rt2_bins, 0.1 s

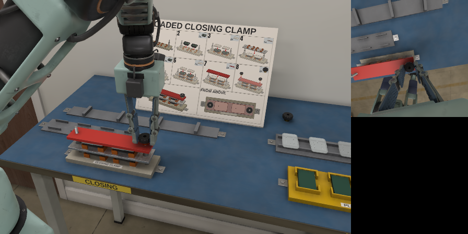R 401 -33 107, -1 0 -100, 43 -90 0, 30. Base. Camera -45 -455 549, 68 50 -54, 59 -81 0

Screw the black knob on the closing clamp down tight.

0 128 128 128 128 128 85 213 128 128 128
